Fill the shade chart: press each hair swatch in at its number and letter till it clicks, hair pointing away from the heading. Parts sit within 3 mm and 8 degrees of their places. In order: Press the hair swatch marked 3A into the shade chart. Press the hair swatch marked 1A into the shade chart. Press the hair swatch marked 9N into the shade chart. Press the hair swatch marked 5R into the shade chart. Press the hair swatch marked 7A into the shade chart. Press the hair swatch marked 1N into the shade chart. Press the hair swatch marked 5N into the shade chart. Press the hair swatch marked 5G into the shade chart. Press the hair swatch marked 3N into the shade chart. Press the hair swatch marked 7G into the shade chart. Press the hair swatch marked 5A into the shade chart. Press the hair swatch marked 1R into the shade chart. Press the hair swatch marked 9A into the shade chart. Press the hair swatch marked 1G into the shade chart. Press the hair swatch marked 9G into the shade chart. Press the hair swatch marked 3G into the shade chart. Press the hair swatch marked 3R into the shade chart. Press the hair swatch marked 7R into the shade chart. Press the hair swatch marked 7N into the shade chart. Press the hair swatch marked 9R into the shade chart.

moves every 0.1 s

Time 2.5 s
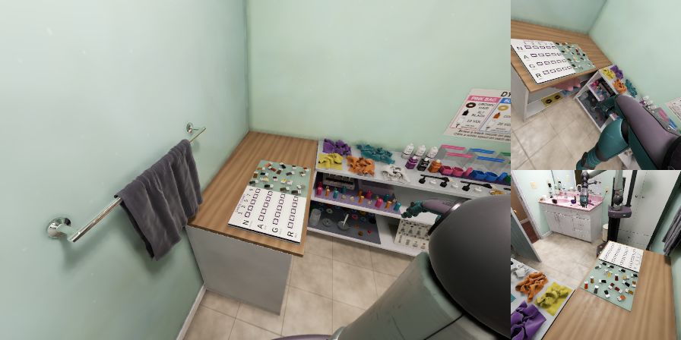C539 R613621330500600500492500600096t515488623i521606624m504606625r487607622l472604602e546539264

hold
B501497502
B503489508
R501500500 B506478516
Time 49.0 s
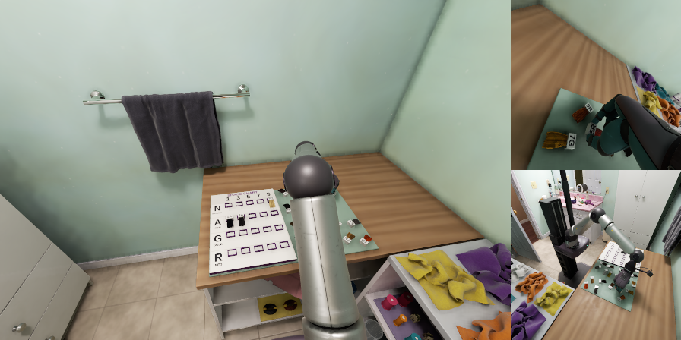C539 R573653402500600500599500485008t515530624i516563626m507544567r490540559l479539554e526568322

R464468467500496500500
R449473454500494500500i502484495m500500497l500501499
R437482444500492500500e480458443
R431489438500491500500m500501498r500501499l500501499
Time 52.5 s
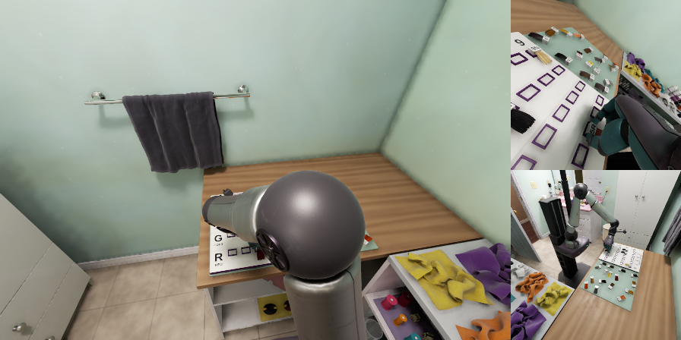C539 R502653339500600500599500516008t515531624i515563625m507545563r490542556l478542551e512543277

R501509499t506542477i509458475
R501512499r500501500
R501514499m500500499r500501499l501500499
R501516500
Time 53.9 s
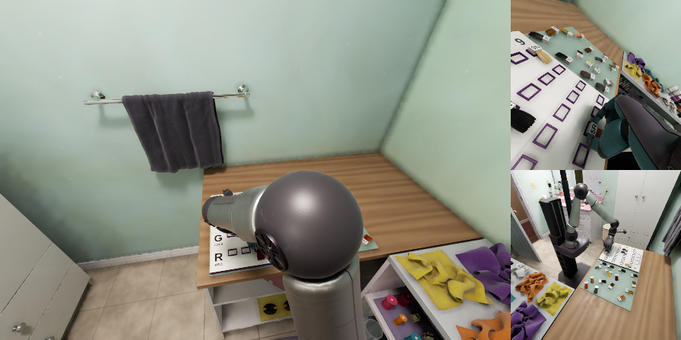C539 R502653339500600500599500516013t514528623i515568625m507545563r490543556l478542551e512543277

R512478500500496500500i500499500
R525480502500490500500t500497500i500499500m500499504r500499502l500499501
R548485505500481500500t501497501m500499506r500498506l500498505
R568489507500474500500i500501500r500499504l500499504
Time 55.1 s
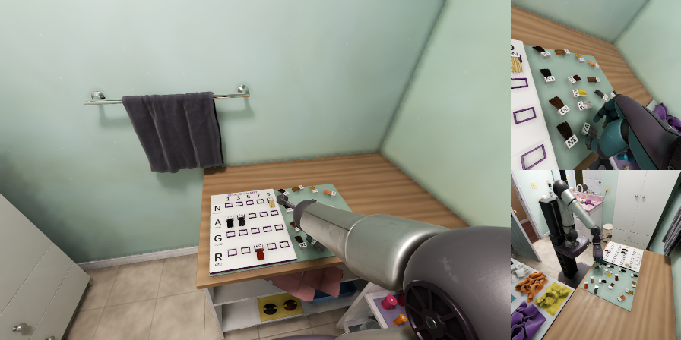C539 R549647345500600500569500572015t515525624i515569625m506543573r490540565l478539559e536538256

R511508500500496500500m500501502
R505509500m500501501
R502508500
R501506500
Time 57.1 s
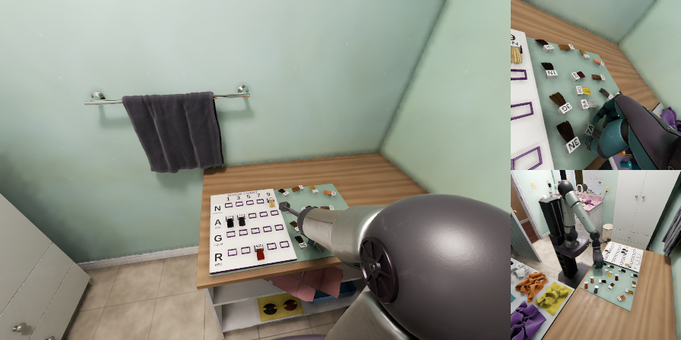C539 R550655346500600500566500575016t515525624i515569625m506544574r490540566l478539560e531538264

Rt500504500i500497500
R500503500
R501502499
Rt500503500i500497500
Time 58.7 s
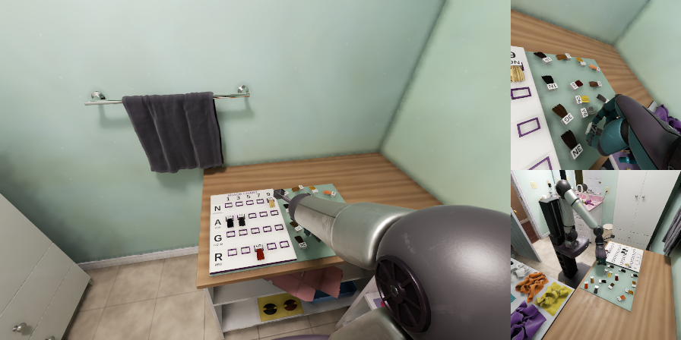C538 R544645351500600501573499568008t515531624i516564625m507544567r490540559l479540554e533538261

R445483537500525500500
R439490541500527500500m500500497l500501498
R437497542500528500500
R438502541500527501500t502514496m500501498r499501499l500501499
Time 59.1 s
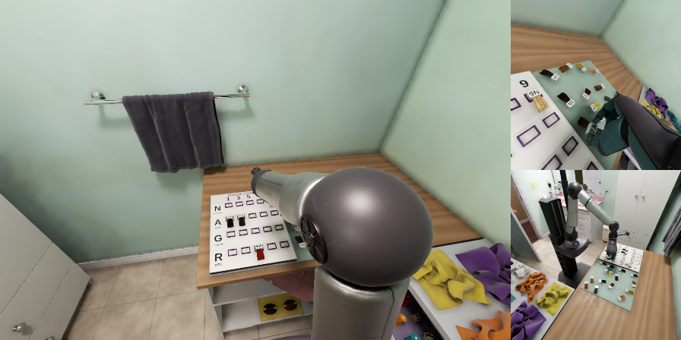C539 R526642363501600500589499545008t515531624i515564625m507544564r490541557l478541552e523540274

R443505537500525501500
R451508532500522501500
R461509525500517500500r500502499
R471510519500513500500
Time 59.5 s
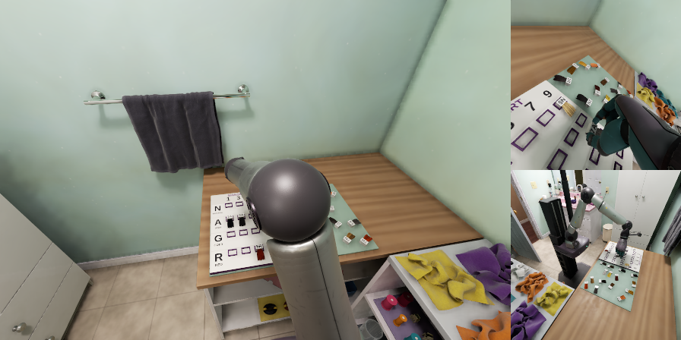C539 R511644373501600500597499523008t516531624i515564625m507545563r490543556l478542551e509548289

R481511513500509500500
R489512508
R495512504500503501500
R499510501
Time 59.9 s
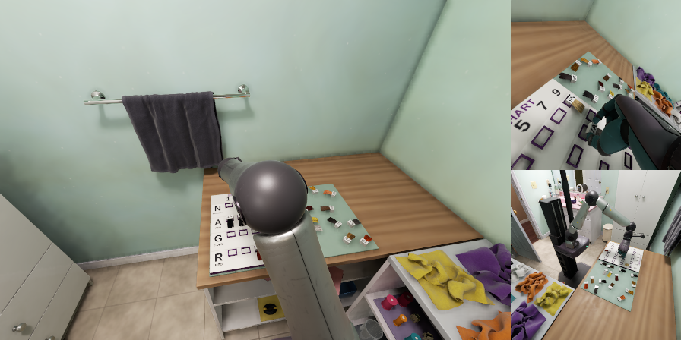C539 R507648376500600500599500517008t516531624i515564625m507545563r490543556l478542551e505552295

R500508500
R501505499
R501503499
hold
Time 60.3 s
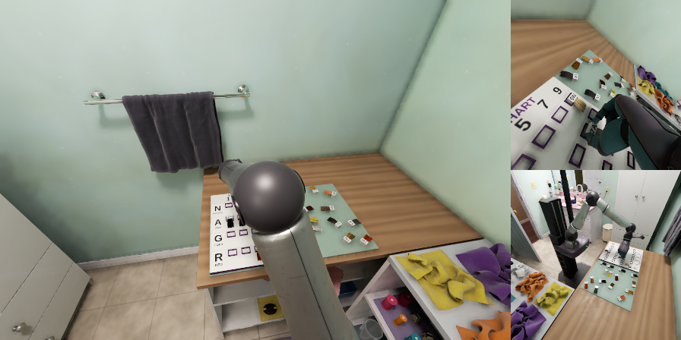C539 R507650376500600500599500517008t516531624i515564625m507545563r490543556l478542551e504553296

hold
hold
R500502500
R499505500
R499508500
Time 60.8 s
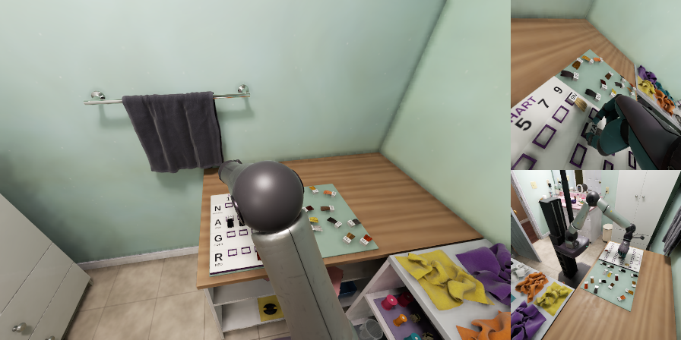C539 R507651376500600500599500517008t516531624i515564625m507545563r490543556l478542551e504554296

R500509499
R501507499
R501504499
R501502499
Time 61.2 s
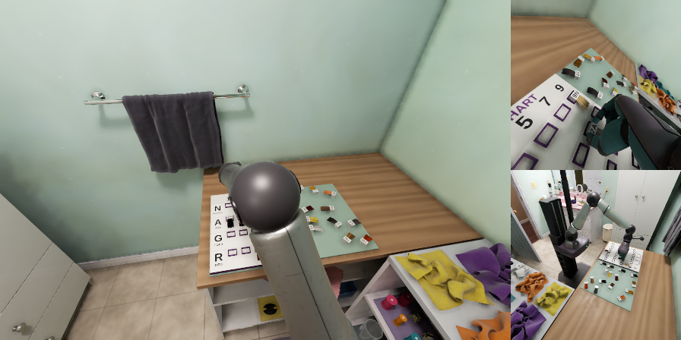C539 R507653376500600500599500517008t516531624i515564625m507545563r490543556l478542551e503554297

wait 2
R501503499t502524491i504476491m500500501r500500501
R501506499t504537481i507464481
R501510499t505540478i508461478
R501514499t505540478i508461478
R501516499m500500499r500500499
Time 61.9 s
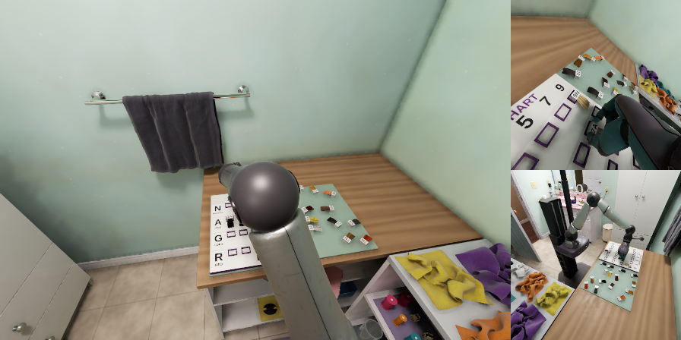C538 R507654376500600501599500517006t515533623i515564624m507545564r490543557l478542551e502555298

R501517499
R501517499
hold
R502516499
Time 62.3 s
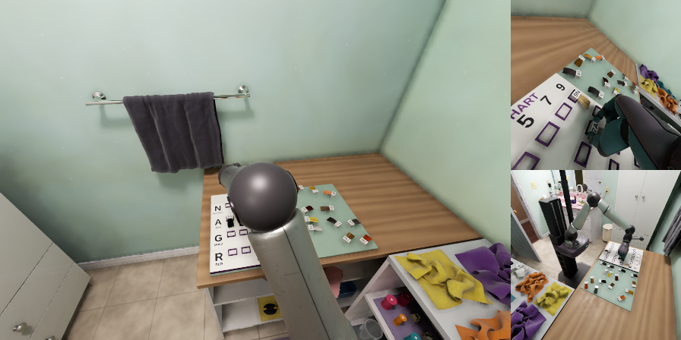C538 R506654377500600501599500517006t515534622i515565624m507545563r490543556l478542551e502555299

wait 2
R502508499t504530486i506468486
R502502499t501511497i502488497
R502499499t500499500i500501500
R502496499t500498500i500503500
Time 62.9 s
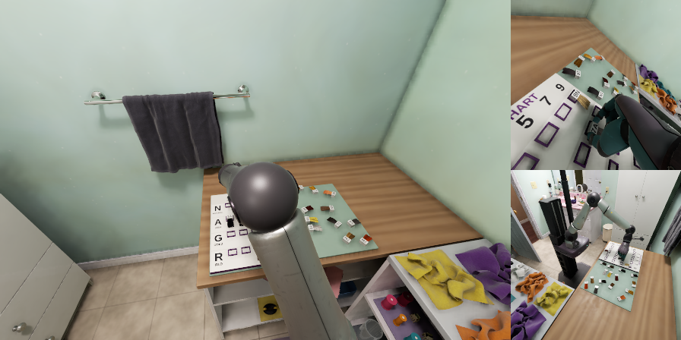C538 R507654376500600500599500517008t515532623i515565624m507545563r490543556l478542551e502555298

R502488499
R506480499
R527478502500498500500
R551482506500497500500t500497500i500498500m500499502r500499502l500499501
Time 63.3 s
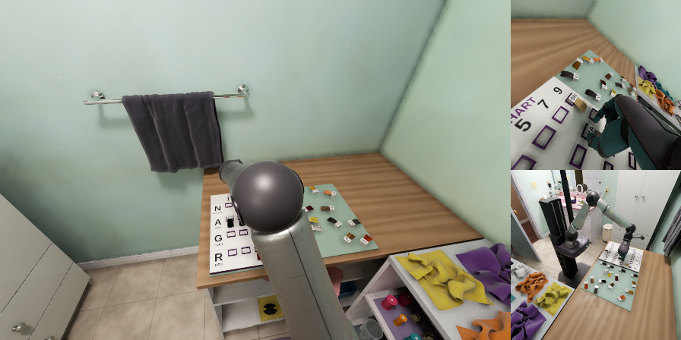C539 R507651376500600500599500517010t515531623i515568624m507545563r490543556l478542551e504553295

R569490509500496500500t500495501i500499501m500499506r500497503
R572495509500496500500i500500501r500498506l501498505
R558500506500496500500t500497501i500502501m500500506r500500504l501499504
R541504504t500498501m500498504r500500503
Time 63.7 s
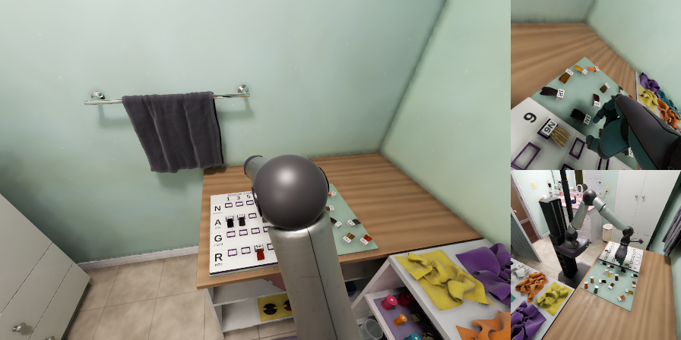C539 R526647379500600500598500521014t515527623i515567625m507544568r490541560l478540554e511550295

R522507502m500499504r500500502l500500502
R511509501m499500502r500500502
R505508500m499501502r500500502l500500502
R502506499r500500502l500500502
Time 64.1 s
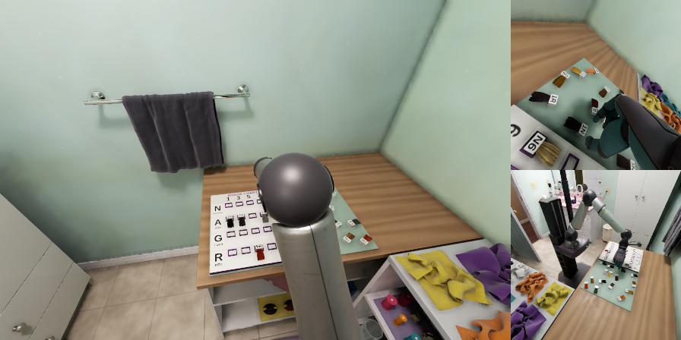C539 R534650380500600500597500522016t515525624i515569625m506543572r490541563l478539557e512550296

R501504499m500501502r500500502
hold
Rr500499501l501500501
hold
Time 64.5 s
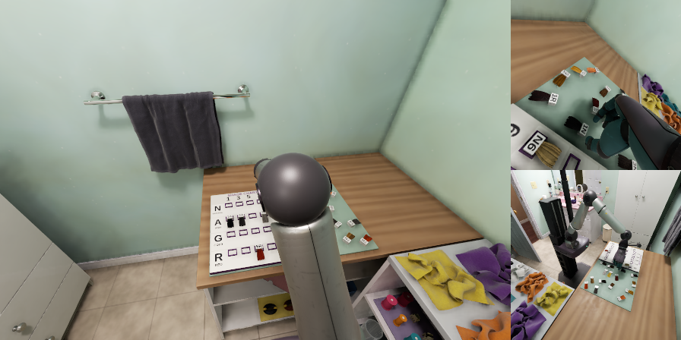C539 R534651380500600500597500522016t515525624i515569625m506543574r490541565l478539559e512551297

hold
R500505503
R499511506501500500500
R499515506
R500515504
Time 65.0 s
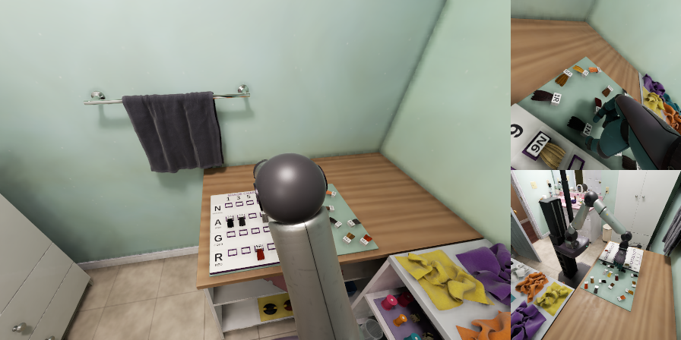C539 R533654381500600500597500522016t515525624i515569625m506544574r490540566l479539559e511552299

R501511502
Rt501505500i500495500
R501503500
Rt500505500i500495500
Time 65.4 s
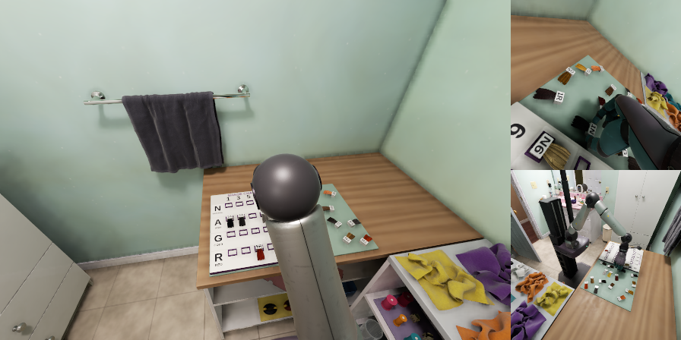C539 R533656382500600500597500522013t515527624i515567625m506544574r490540566l479539559e510553300

R500501499t500504500i500495500
Rt500502499i500497499
Rt501508497i501491497m500500498r500501498l500500499
Rt501514496i502486495m500500497r500500497l500500497
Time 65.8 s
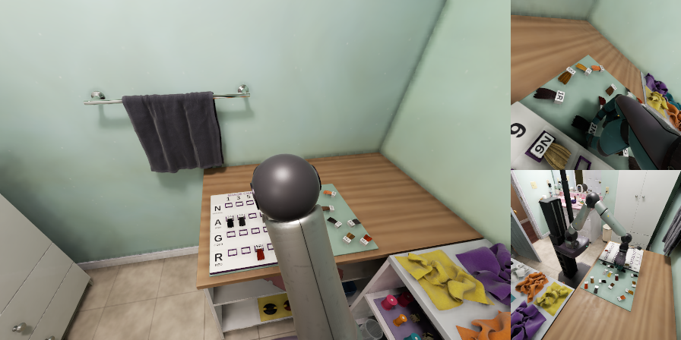C539 R533657382500600500597500522009t515530624i515563625m506544573r490540565l479539559e510554301

R501500499t501515495i502485495
Rt501515496m500500497r500500497
Rm500500497r500500497l501501498
Rm500500497l501501498
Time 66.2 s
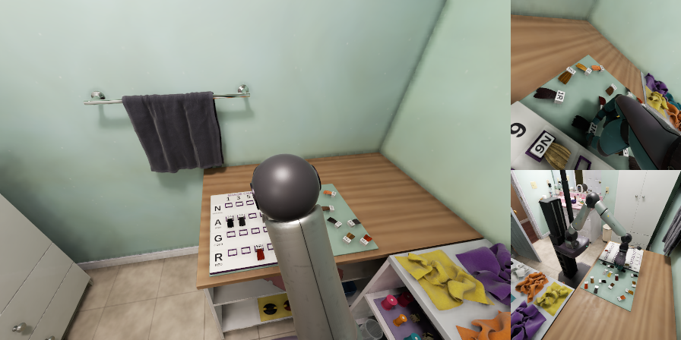C539 R533657382500600500597500522008t515530624i515563625m506544570r490540562l479540556e510554301

Rm500500497r500500497l500501498
R502499499
Rm500500497r500501497l500500498
hold
Rm500500497l500501498
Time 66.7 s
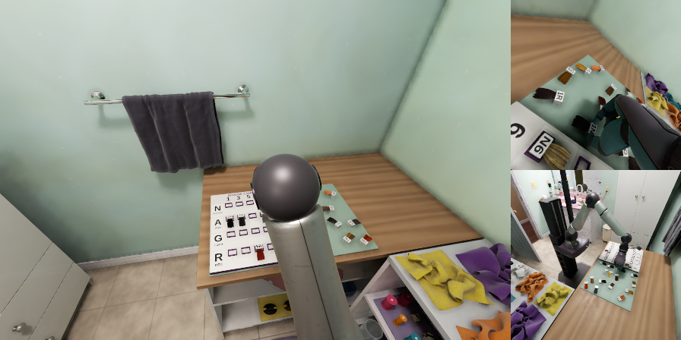C539 R534657382500600500597500522008t515530624i515563625m506544566r491541558l479541553e510553300

Rm500500497r499501498l500501498
hold
hold
R501489499m500501499r500502499
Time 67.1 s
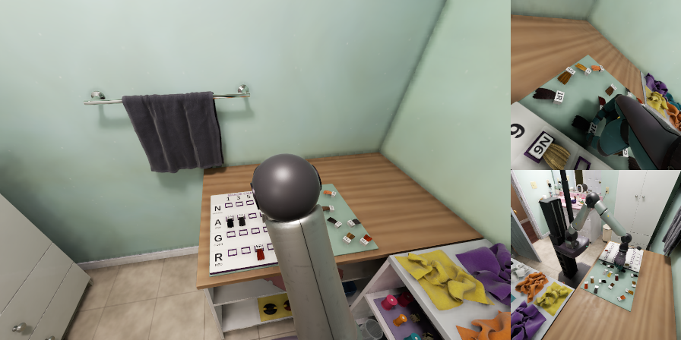C539 R534657382500600500597500522008t515530624i515563625m506544563r490542556l478542551e510553300

R500478499500499500500
R496468500500493500500
R489465500500484500500
R479468501500470500500
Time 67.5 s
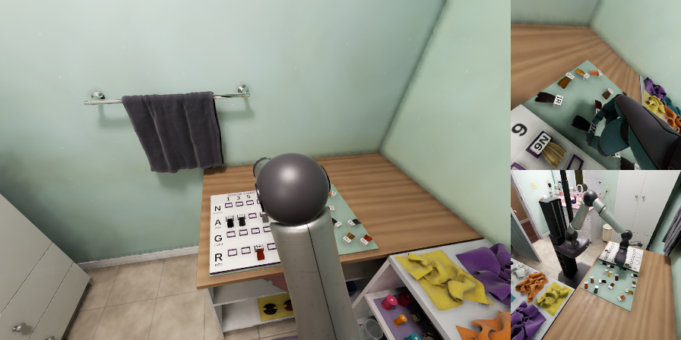C539 R533651382500600500597500526009t515530624i515563625m506545562r490543556l478542551e512550296

R470473502500457500500
R463482502500447500500
R460489503500442500500
R459494503500440500500
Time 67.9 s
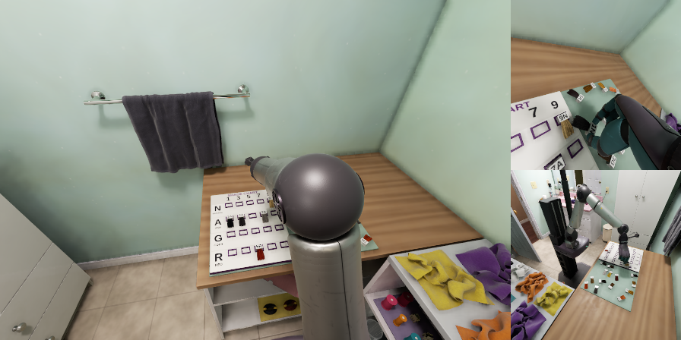C539 R524643383500600500576500565009t515530624i515563625m506545562r490543556l478542551e518545287

R458497503500439500500
R458498503500439501500
R459499503501440501500
R461499503501442501500
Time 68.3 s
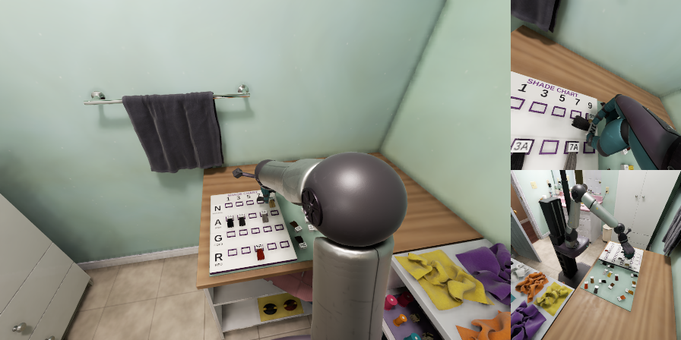C539 R511643384500600498522502598009t515530624i515563625m506545562r490543556l478542551e526543285

R462498503502443501500
R461498504501443501500e561515532
R460497504501441501500
R458496505501440502500
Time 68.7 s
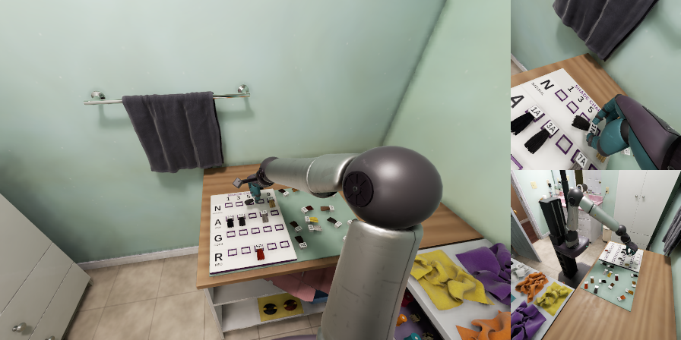C539 R498643385502600499462502592009t515530624i515563625m506545562r490543556l478542551e542546293

R458495505501439503500
R458495504500438503500
R459498504500438503500
R462501504500443502500
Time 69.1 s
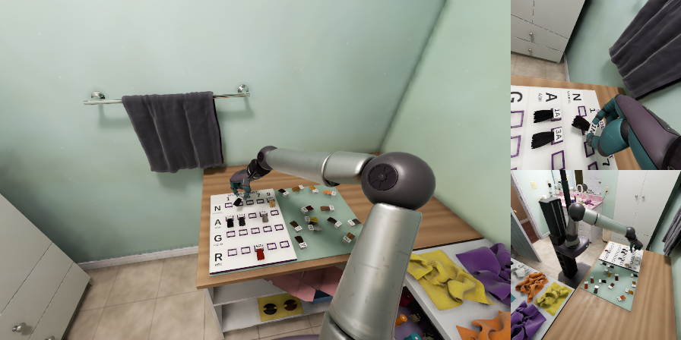C539 R483642386502600500410502543009t515530624i515563625m506545562r490543556l478542551e557559310

R466505503500450502500
R473508502500459501500
R479510501499468501500
R486511500499478501500
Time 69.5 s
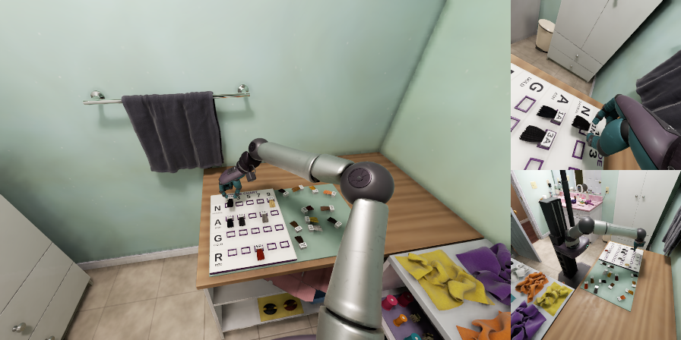C539 R474644387500600501400500496009t515530624i515563625m506545562r490543556l478542551e556574325

R491511500499486501500
R495511500500492500500
R498511499
R500509499
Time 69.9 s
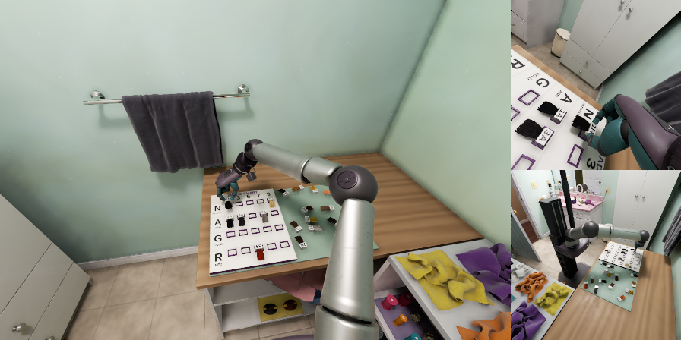C539 R471648387500600500401500484009t515530624i515563625m506545562r490543556l478542551e554580329

R501507499
hold
hold
hold
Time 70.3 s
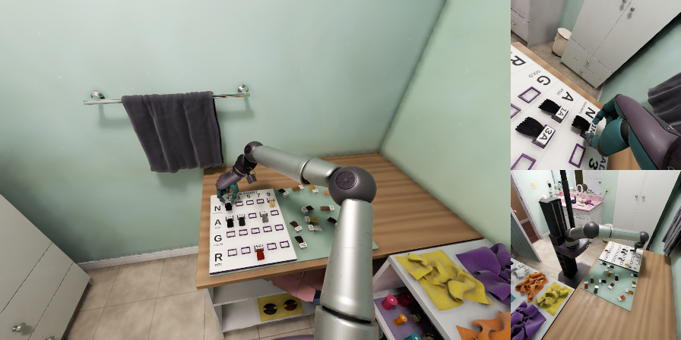C539 R471650387500600500401500483009t515530624i515563625m506545562r490543556l478542551e554580330

hold
R501502499
R501505499500501500500
R501508499
R501509499
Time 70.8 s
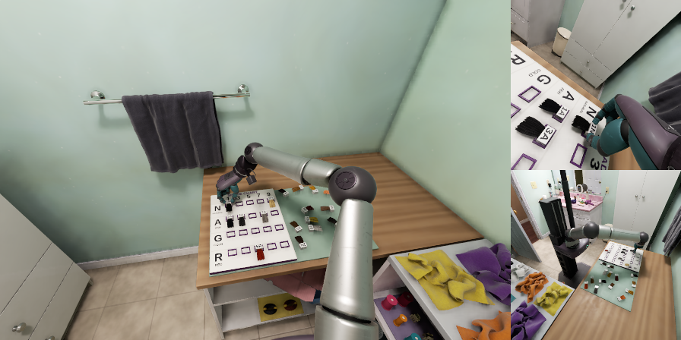C539 R471651387500600500401500484009t515530624i515563625m506545562r490543556l478542551e554581330

R501507499
R501505499
hold
hold
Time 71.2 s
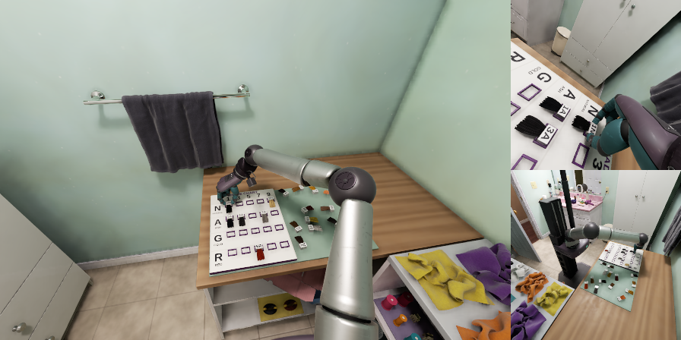C539 R471653387500600500401500484009t515530624i515563625m506545562r490543556l478542551e554581330

R500504499t502519494i503482494m500500501r500500501
R500507499t504532486i506469486m500500502l500500501
R501512499t506541479i509461478m500500501
R501516499500500500500t506541478
R501518499t506541478i509460477l500500499
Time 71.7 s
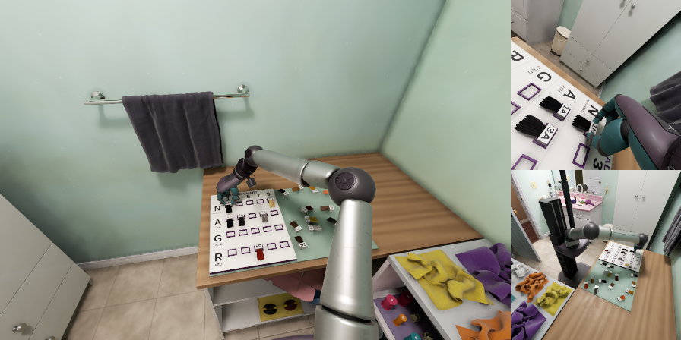C539 R471654388500600501401500484007t515532623i515563625m507545563r490543557l478542552e554582331

R501520499r500500499
R500520499
hold
hold
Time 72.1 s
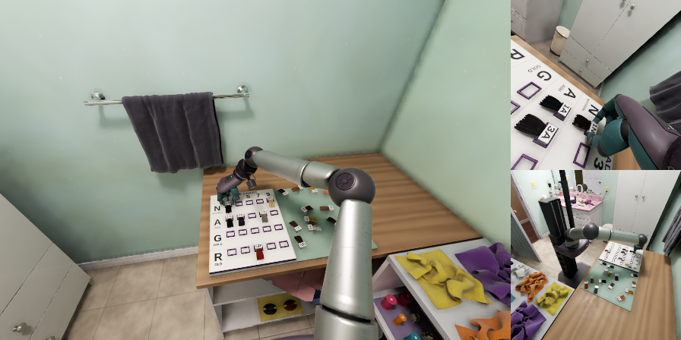C538 R470654388499600501401499484007t515532623i515563624m507545563r490543556l478542551e554582332

hold
R501510499t502522492i504478492
R501503499t500501500i500500501
R501499499t500498500i500502500
R501495499t500497500i500504500
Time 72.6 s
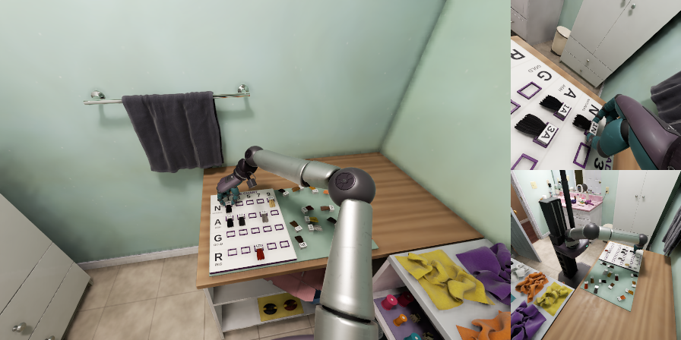C539 R471654387500600500401500484010t515530623i515565625m507545563r490543556l478541551e554582331

R500486498
R502478498500501500500
R512476498500505500500i500499500
R526479498500512500500t500497500i499500500m500499504r500499504l501499503
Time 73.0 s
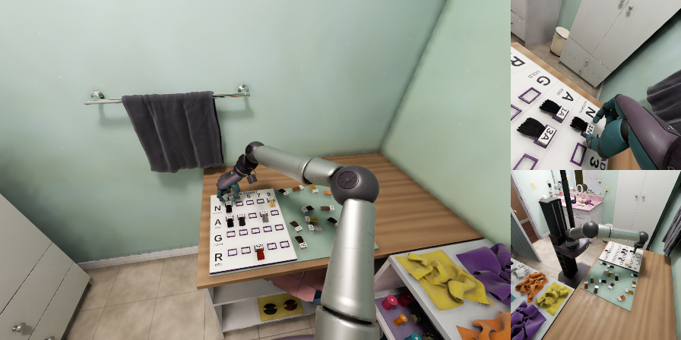C539 R473649387500600500401500487013t515528623i516567625m507545563r490543556l478541551e555579329

R548485498500522500500t500497501m500499507
R567489497500532501500t500497501i500502500m500498508r500498507l501498506e544466456
R583493497500539500500i500501501m500498504e547463445
R591496496500543500500i500501501m500499503r499500503l500500503
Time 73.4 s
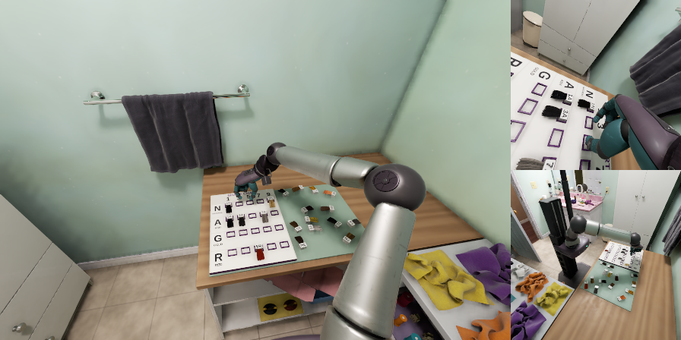C539 R492645387500600500402500519016t515525624i515569625m507542571r490541563l479539557e566570317

R594498496500544500500m500500502r500500502l500500502
R595499496500545500500r500500502l500500502
R595500496500545500500m500501502r500499503
R595500496500545500500r500500502
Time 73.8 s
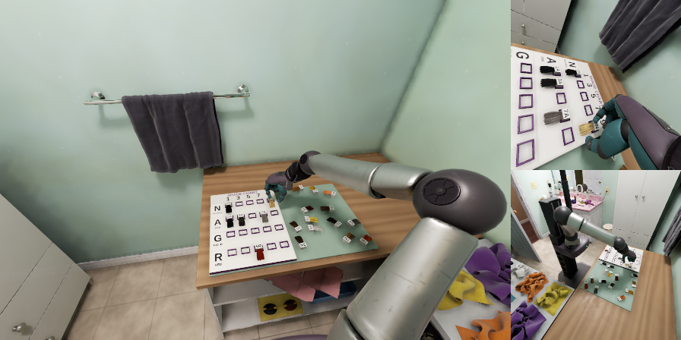C539 R521645386500600500422500562016t515525624i515569626m507543573r490541566l478539559e574559299

R595500496500545500500r500499501l501500501
R595500496500545500500
R595500496500545500500
R594501496500545499500
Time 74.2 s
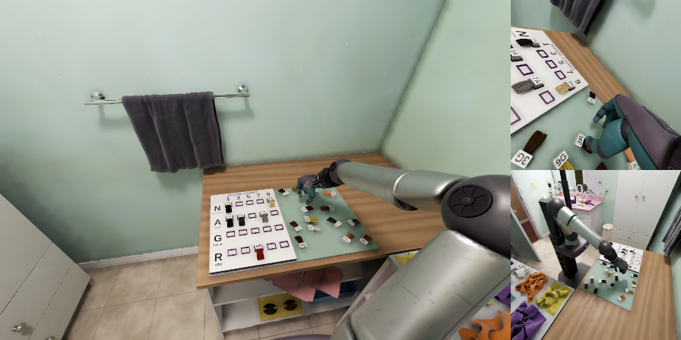C539 R550646386499600500460500591016t515525624i515569626m507543574r490540566l479539560e572552286

R585502496500541499500
R574503497500535499500
R558504497500528499500
R545505498500521499500
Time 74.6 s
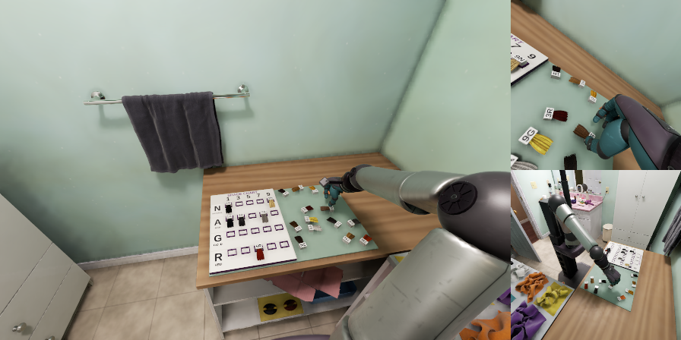C539 R573647385499600500496500600016t515525624i515569626m507543574r490540566l479539560e567548283

R530505498500514499500
R519506499501509499500
R509508499
R504509499500502500500
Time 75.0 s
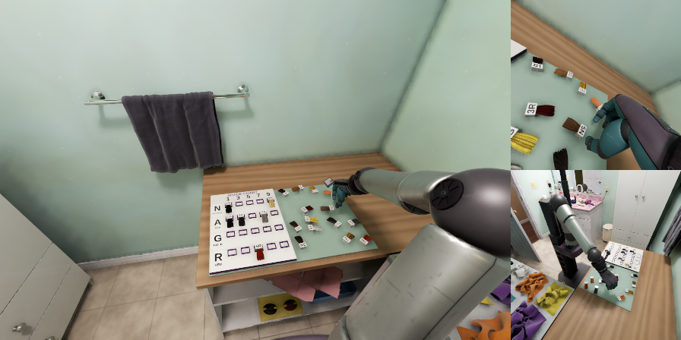C539 R579649385500600500506500600016t515525624i515569626m507543574r490540566l479539560e566548285

R501508499
R500505499
R499503499
hold
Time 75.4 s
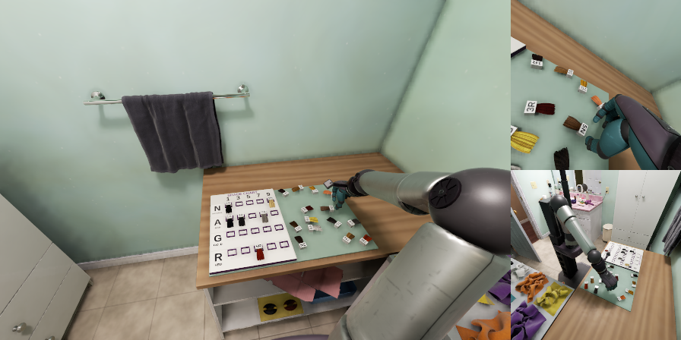C539 R579651385500600500506500600016t515525624i515569626m507543574r490540566l479539560e567549286

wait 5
R499499499
hold
hold
R495505500
R492510500
